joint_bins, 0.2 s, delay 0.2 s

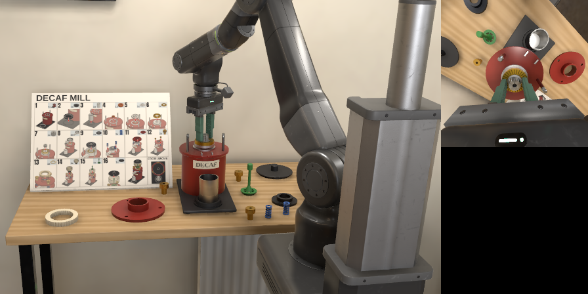R joints -27 42 74 0 64 166, 582 191 179, 0 0 -100, -65 76 0, 33. Torso joints 491. Base. Camera -926 435 652, 93 -18 -32, -18 -98 3

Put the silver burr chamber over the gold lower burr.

128 125 125 128 134 128 90 128 128 128 128
